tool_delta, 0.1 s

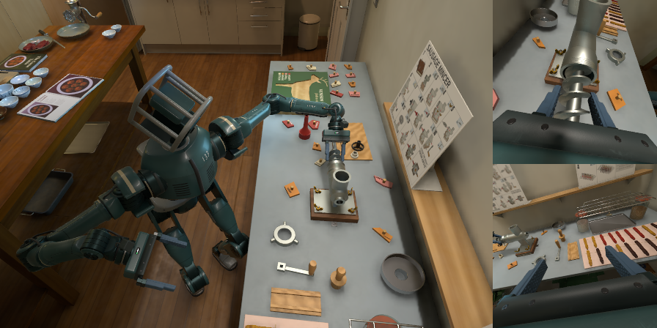R -224 779 374, 91 40 -10, -11 0 -99, 110. L 332 977 937, -9 63 -78, -99 0 11, 52. Base. Camera 1118, -4 73 69, 100 5 0

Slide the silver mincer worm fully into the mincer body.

R500500499 L510500510500501500490 B500500500
